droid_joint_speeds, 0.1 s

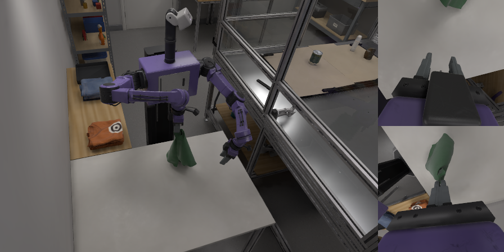R joints 118 37 82 99 73 118 -51, 475 -123 340, 0 0 -100, 95 -30 0, 2. L joints 71 18 121 56 -57 -122 -45, 609 108 157, -17 -30 -94, -86 51 0, 46. Torso joints 757. Base. Camera 1357 -528 1329, -63 34 -70, 41 91 7

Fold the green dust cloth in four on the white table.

[0.06, -0.28, -0.01, -0.25, 0.08, 0.01, -0.58, 1.00, -0.03, -0.08, 0.06, -0.28, 0.24, -0.05, -0.13, 0.52, 0.000, 0.000, 0.000, 0.00]
